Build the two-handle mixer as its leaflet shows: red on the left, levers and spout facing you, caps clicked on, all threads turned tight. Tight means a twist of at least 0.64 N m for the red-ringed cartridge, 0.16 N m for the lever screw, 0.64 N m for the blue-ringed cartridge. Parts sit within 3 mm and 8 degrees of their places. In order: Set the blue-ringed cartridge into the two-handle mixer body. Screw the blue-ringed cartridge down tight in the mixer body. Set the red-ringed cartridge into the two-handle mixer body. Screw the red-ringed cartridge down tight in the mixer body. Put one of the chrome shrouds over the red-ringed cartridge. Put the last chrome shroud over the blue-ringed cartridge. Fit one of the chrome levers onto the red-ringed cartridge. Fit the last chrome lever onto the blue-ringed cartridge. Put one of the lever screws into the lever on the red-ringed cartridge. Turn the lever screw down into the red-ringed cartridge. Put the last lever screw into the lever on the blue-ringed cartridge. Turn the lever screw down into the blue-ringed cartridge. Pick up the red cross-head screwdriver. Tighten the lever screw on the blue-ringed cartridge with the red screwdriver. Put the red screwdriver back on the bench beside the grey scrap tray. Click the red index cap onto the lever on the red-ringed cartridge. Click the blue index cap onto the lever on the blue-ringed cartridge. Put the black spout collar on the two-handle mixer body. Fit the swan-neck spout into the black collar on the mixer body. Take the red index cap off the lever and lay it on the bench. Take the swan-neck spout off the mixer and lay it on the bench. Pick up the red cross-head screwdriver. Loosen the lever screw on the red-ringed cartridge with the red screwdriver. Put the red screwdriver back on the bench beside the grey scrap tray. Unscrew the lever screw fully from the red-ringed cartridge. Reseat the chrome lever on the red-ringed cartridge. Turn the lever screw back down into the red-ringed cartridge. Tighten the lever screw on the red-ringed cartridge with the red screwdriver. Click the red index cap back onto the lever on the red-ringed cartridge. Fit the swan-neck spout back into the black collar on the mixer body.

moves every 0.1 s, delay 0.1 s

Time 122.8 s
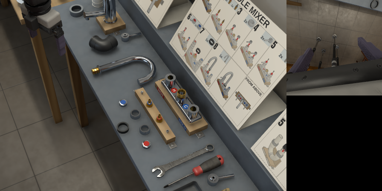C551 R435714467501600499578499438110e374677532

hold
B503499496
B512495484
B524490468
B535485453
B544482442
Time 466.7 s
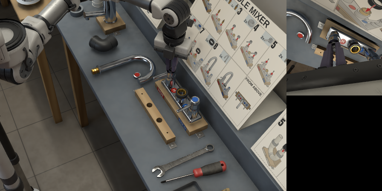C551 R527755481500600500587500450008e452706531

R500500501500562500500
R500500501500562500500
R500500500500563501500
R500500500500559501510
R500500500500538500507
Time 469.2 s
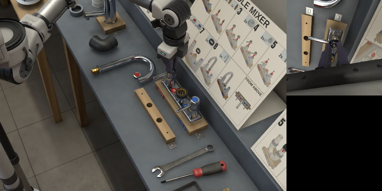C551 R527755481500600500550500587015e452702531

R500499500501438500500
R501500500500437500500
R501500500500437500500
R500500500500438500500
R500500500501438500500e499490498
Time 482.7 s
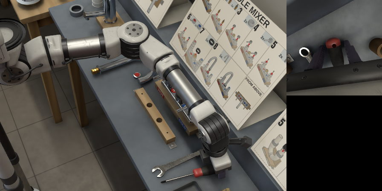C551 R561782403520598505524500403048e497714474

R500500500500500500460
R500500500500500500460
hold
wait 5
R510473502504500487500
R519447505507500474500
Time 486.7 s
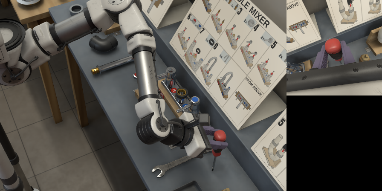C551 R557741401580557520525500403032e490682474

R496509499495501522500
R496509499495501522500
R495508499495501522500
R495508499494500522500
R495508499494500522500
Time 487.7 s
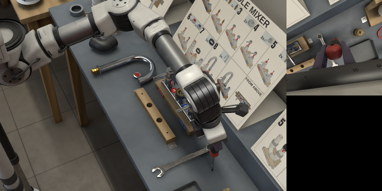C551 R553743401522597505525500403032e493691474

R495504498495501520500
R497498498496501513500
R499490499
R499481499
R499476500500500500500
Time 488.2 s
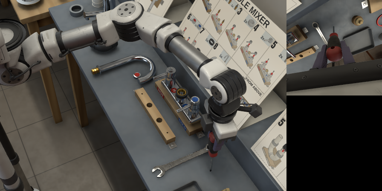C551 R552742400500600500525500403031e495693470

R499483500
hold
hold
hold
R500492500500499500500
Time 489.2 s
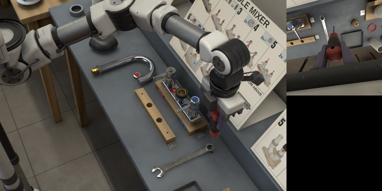C551 R550719405501600499554499416031e491683470

R483472556499455500500
R481482561498455500500
R480490564498455500500e468491553
R480494565498454500500e468500552
R480497565498454501500e465501548
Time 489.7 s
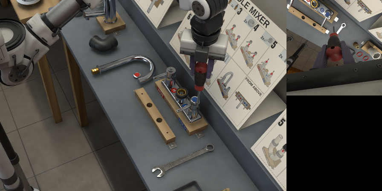C551 R541708435504600498598496482031e477673493

R480498565498455501500
R480498564498455501500e461503541
R480499562498456500500e463508537
R483502556498460500500
R485503548498466501500
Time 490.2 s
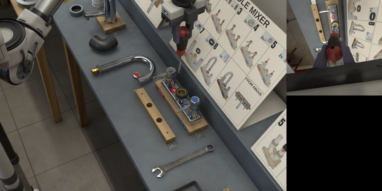C551 R531707468506600497581497559031e458675516

R490506532498476501500
R495509518499485500500
R498507507500493500500
R499503503
R500500500
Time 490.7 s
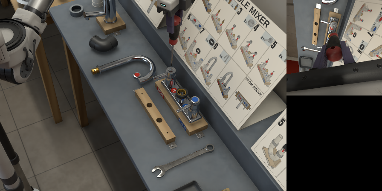C551 R527710480506600496558500581031e447675523

R500500500500500500500
R500501500
R501506501
R501512501
R501513501
R500511501
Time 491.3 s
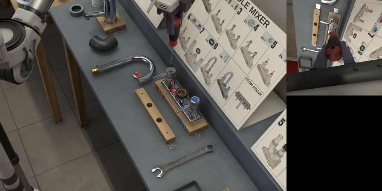C551 R528712481506600496558500581031e447676524

R500507500
hold
hold
R501506501500509501500
R500505501500519501500
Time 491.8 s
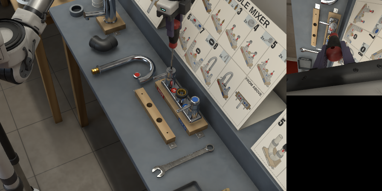C551 R528714481506600496559499581031e447677525

R500505501500523501500
R500505501500524500500
R500504500500524500500
R500504501500523501500
R501504501500515501500
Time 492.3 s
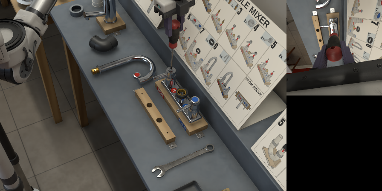C551 R528714481505600494584499554031e449681526

hold
R500504500
hold
R500504500500502500500
R500504500500509500500
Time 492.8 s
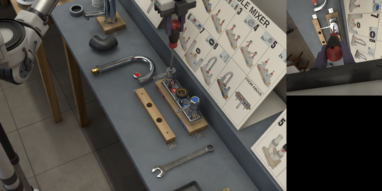C551 R528714481504600494590500543031e450682526

R500504500500516500500
R500504500500513500500
hold
hold
R501501500500498501500
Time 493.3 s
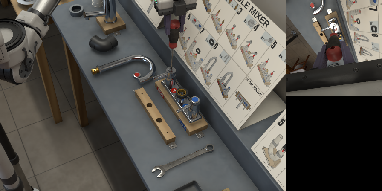C551 R528714481503600493596499529031e450684526

R501498500500495501500
R500490499
R498483494501501499500
R496488473501513499500
R494500450502524499500
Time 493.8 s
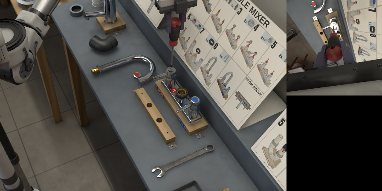C551 R528710480503600493595500533031e451682525

R492510436502531499500
R491514434502532499500
R490516434501532499500
R491517434501533500500
R491517434501533500500
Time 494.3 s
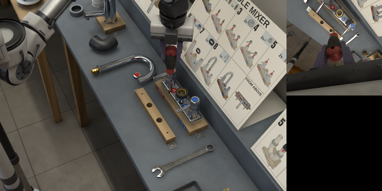C551 R523714449502600496598497482031e464683516

R491517434501533500500
R491517434501532499500
R491518435501532499500
R491521436501533500500
R492524438501532500500
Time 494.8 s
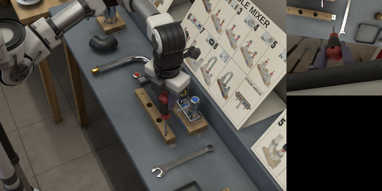C551 R518724415501600498571498430031e482686497

R493527447501529500500
R495529460501524500500
R498527478500517500500
R499522492500510500500
R500512499
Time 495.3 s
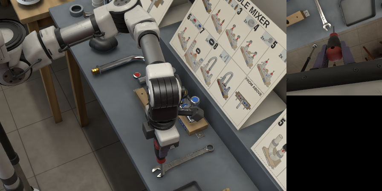C551 R515738391500600500531500405031e493694478

R500503500500501500500
hold
hold
R500506501500500500504
R500511500
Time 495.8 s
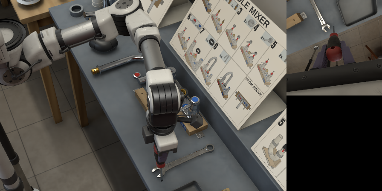C551 R515741391500600500527500404031e493695478

R500509500
hold
hold
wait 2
R516504505
R531504510
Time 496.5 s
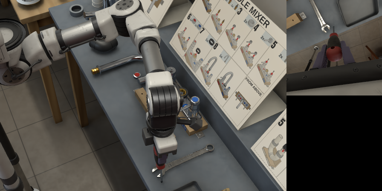C551 R515743391500600500527500404031e493696478

R540507512
R539511511500500499504
R537515511
R536518511
R534522510
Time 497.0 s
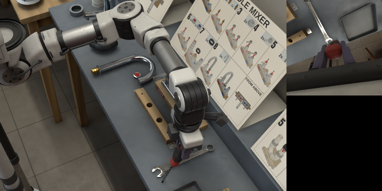C551 R532746396499600500527500404032e494699477

R532525509
R530527508500500499500
R528529507
R525531507
R522533506
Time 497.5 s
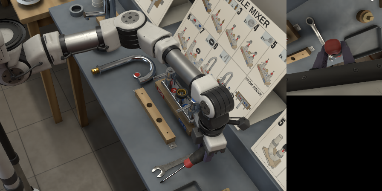C551 R548758400499600500527500404032e496706474

R519534505
R516534504
R511533503
R507529502
R505522502
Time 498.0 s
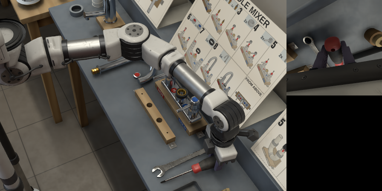C551 R557775403500600500527500404032e497714471

R503513501
R501506500
R501502500
hold
hold
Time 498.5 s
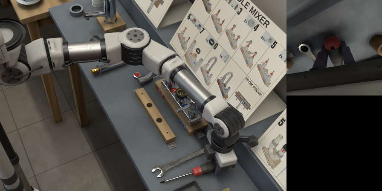C551 R558782403500600500527500404031e498718470

R500500500500499500511
hold
hold
hold
R500497500
R500483500
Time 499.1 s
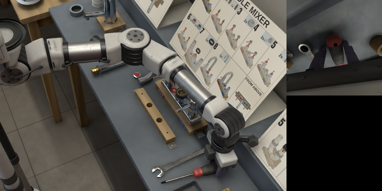C551 R558782403500600500528500404042e498718470

R500466501500498500500
R498450503500489500500
R495442507500479500500
R489443516500474500500
R482449527500473500500
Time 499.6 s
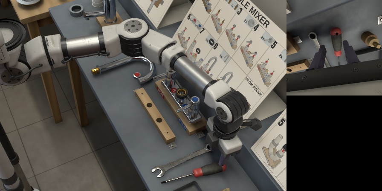C551 R558763405500600500542500409042e497708472

R475461539500473500500
R470473547501473500500
R467485552501473501500e473493554
R465493554500473501500
R465500555500473501500
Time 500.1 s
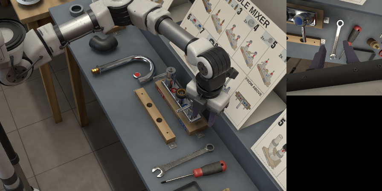C551 R545744424501600500580499440042e487698494

R465502555500473501500
R465503555500473501500
R465503555500473501500
R465504555500473501500
R465504555500472501500
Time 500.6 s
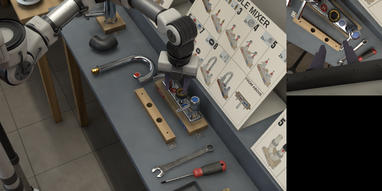C551 R527744453501600500599499484042e466697520

R465505555500472501500
R465507554500473501500
R466512553500474501500
R467519551501473500500
R471530545501473500500e450515516
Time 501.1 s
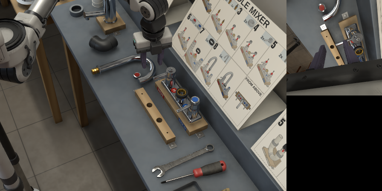C551 R510748481500600499595500532042e437697536

R476539537500475501500e459520512
R485542525500478501500e473521508
R492539514501482500500
R497530505501488500500
R499520502500493500500
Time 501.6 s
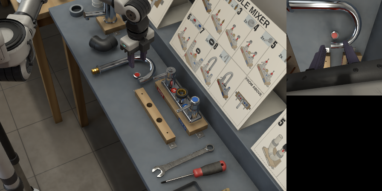C551 R499766498500600500573500569042e419707541

R500510500
R500503500500499500500
hold
hold
R500513501
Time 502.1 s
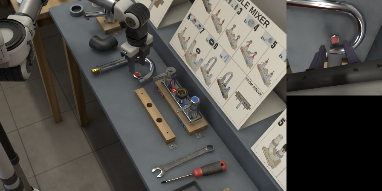C551 R499772498500600500568500573042e419709542

R500526502
R500530502
R500523501
R500513500
hold
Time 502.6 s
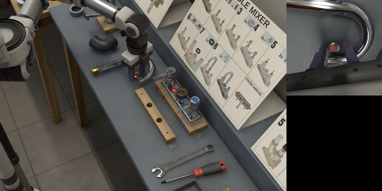C551 R499783499500600500568500573042e419714542

hold
R499500500500500500460
R499500500500500500460
R500500500500500500460
R500500500500500500467
hold
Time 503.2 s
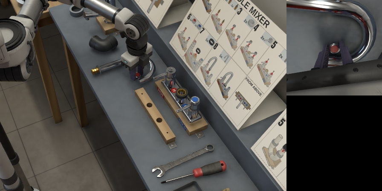C551 R499783499500600500568500573026e419714542

R500500500
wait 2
R500493500
R501483500500497500500
R503464498500488500500
R507449495501478500500
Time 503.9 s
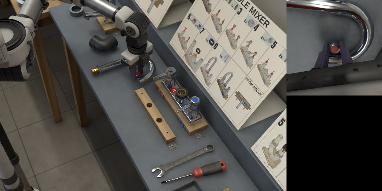C551 R499780499500600500567500574026e419713542

R517442489501472500500
R527444483500471500500e530471491
R538453477500470500500e543474486
R545463473500470500500
R546472472500473500500
